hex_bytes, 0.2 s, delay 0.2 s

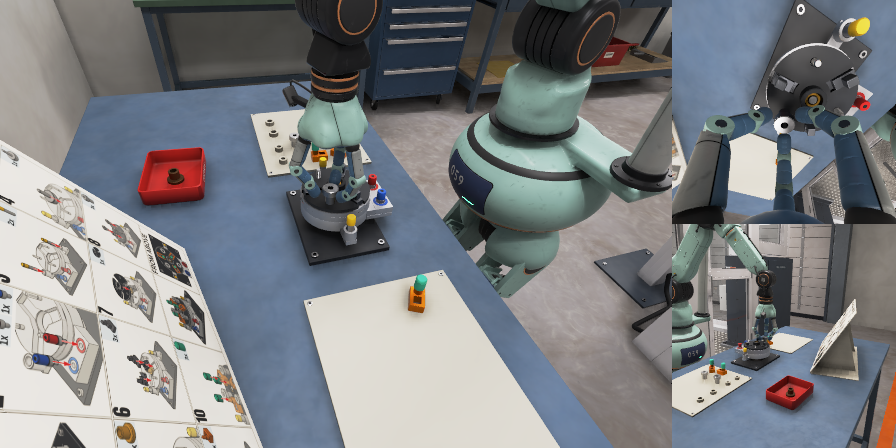R 7 344 456, 0 100 0, 97 0 25, 31, tips 0 -24 147, 21 12 147, -20 12 146. Base. Camera 453, 3 68 73, 100 -4 0

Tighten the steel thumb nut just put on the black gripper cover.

800800800800800833DBF80080D8017F97F08018107FE802800800800
